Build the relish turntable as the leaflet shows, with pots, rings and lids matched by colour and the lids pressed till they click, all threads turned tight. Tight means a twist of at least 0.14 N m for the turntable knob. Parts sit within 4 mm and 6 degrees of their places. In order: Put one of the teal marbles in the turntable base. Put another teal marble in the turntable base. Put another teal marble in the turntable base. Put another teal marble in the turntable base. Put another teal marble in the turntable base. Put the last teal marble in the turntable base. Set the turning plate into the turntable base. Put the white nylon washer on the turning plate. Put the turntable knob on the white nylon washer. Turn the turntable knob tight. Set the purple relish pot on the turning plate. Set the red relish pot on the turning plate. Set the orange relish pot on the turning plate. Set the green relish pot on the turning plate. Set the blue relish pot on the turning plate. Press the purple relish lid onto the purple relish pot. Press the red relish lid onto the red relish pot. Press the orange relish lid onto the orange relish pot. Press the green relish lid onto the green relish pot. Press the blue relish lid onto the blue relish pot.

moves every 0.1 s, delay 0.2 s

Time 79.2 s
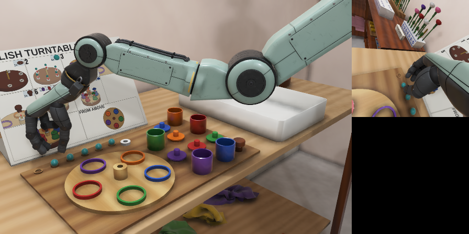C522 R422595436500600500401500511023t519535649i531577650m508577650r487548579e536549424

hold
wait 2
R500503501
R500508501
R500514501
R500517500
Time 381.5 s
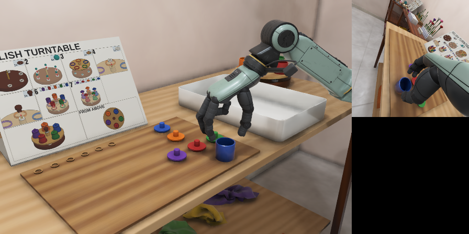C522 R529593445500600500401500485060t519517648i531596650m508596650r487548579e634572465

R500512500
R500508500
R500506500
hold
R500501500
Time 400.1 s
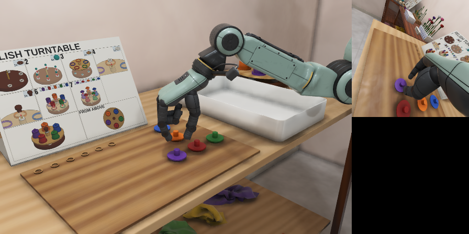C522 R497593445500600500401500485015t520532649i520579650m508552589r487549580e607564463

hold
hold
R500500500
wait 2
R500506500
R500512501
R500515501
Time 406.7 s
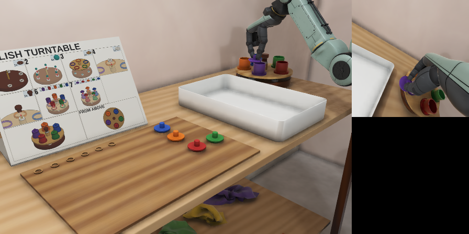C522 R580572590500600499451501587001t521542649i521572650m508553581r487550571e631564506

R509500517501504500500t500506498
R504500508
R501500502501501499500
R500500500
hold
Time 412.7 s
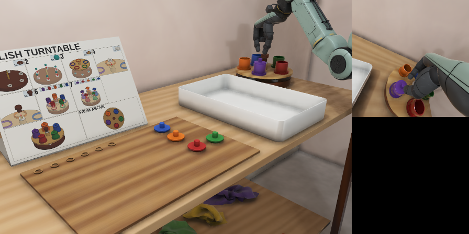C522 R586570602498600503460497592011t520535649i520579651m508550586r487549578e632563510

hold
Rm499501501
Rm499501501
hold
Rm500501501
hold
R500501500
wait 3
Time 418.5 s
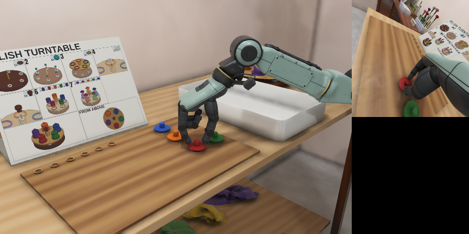C522 R511602458500600500400500494014t519533649i521580650m508553590r487548580e623570467

Rt500503500i500499500
Rt500506500i500496500
Rt500506500
Rt500505500i500496500
Rt500505500i500496500
Rt500505500i500496500
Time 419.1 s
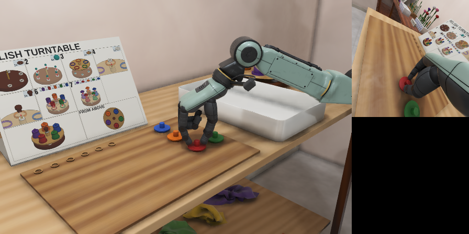C522 R511602458500600500400500494007t520538649i521576650m508552590r487548580e623570467

Rt500505500i501496500
Rt500502499i500499499
Rt501505498i501495498m500500497r500500498
Rt500505498m500499496r500500496
Rm500500496
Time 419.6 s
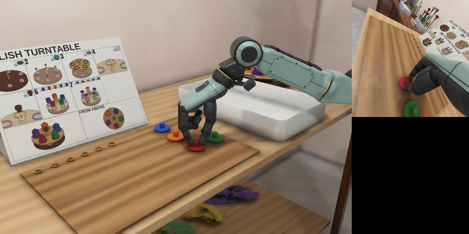C522 R511602458500600500400500494002t520542649i521573650m508553590r487548580e623570467

R500497500m500500496r500500496
R500493500m500500496r500500497
R500488500m500500496r500501497
R500486500
R500487500
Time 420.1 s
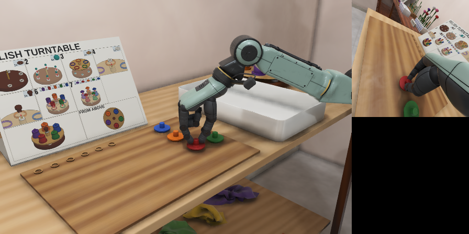C522 R511600458500600500400500494001t519543649i521573650m508552583r487548574e622570467

R500491500t501504499m500500499r500501498
R500495500
hold
hold
R504498505500501500500
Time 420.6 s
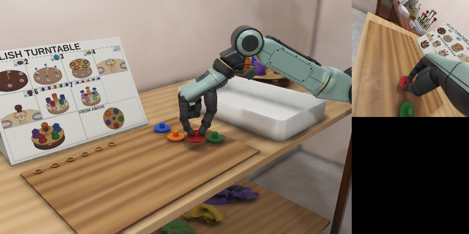C522 R511595458500600500400500494001t520543649i521573650m508553581r487550571e621569467

R509496512500503500500
R516492523500506500500
R522489532500509499500
R526487538500511499500
R529486541500511500500
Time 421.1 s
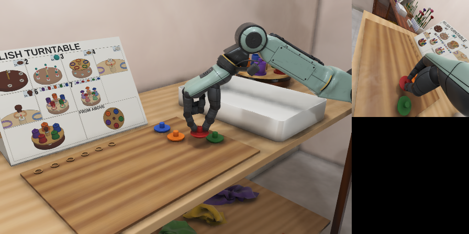C522 R516592465500600500400500501001t520542649i521573650m508553581r487550571e626571469

R529485542500511500500
R529485543501512499500
R529485543501512499500
R529485542500512499500
R530486542500512499500
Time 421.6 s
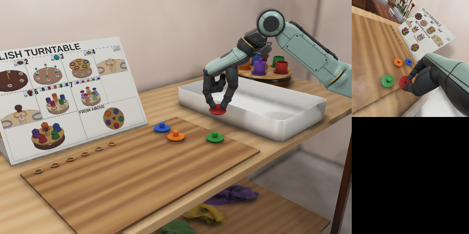C522 R531584488499600500403499522001t520542649i521573650m508553581r487550571e635572471

R530486542501511499500
R529485542501511499500
R529485542501512499500
R529486543501512499500
R529487543501512499500
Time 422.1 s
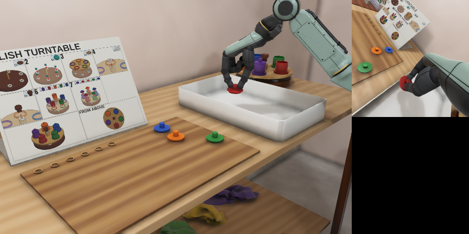C522 R546577509499600499409499541001t520542649i521573650m508553581r487550571e638573473

R530489544500512499500
R530492544500512499500
R530495544501512499500
R530497545501512499500
R530499545501513499500
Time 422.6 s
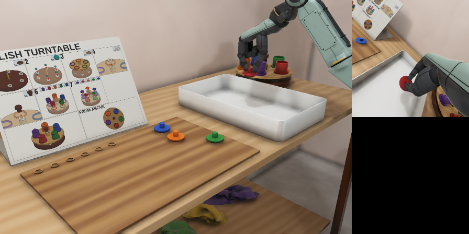C522 R562571533499600499420500561001t520543649i521573650m508553581r487550571e637572479

R530501545501513499500
R530502544501512499500
R531502544501512499500
R531501545501512499500
R530501545501512499500
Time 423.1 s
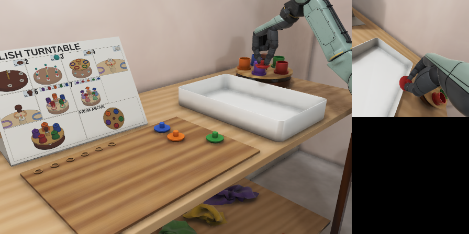C522 R581570560500600500438500579001t520543649i521573650m508553581r487550571e638571488

R530502545501513500500
R530502545501513500500
R531502544501512499500
R531501544501512499500
R529501542501512500500
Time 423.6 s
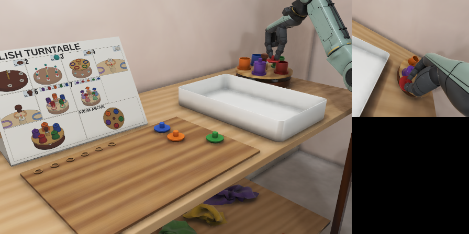C522 R597571585500600499458500591001t520543649i521573650m508553581r487550571e639568499

R525501538501511500500
R518501527501508499500
R511500516501504499500
R504500507501502500500
R501499503
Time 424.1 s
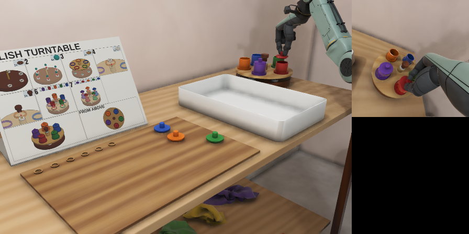C522 R610572604500600499475501597001t520543649i521573650m508553581r487550571e640565508

hold
hold
hold
Rt501506498i500494499
R500500500t502510497i501490498m500501499
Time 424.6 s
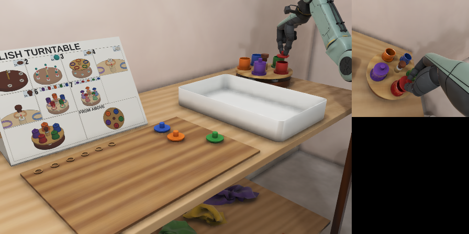C522 R611572605500600500476500597001t520542649i521573650m508553581r487550571e640565509

Rt502512497i502488497m500501497r500501498
Ri502488496
Rt501512496i502488496m500500497r500501498
Rm500500498
Rr500500499
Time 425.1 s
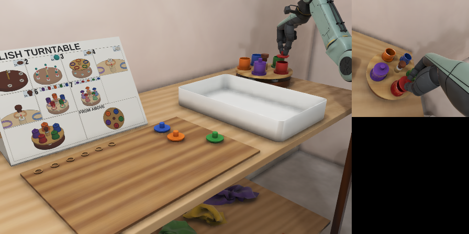C522 R611572605500600500476500597001t520543649i521572650m508554577r487551569e640565509

hold
hold
R501502500502500500500
R501505499503500500500
R501511499503500501500
R500516500
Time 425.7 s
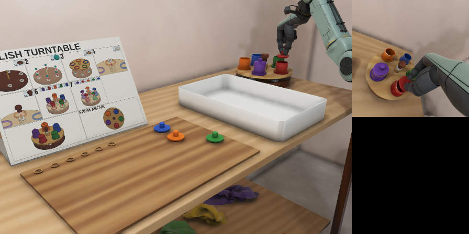C522 R611573605500600502476498597000t520543648i521572650m508554576r487551568e640565507

R500515500
R500511500
R500508500
R500509499
R500508500
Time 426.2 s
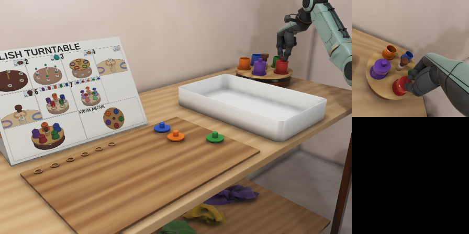C522 R611579605499600504476496597000t520543648i521572650m508554576r487551568e642567503

R500504500
R500501500
R500498500
R500496500
R500495500
